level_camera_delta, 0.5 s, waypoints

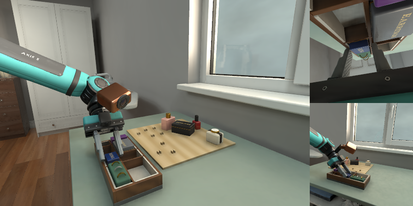R -127 240 422, 34 69 -64, 89 0 46, 40. Camera 297, -1 23 97, 100 3 0

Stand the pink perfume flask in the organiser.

R516461525500491500500
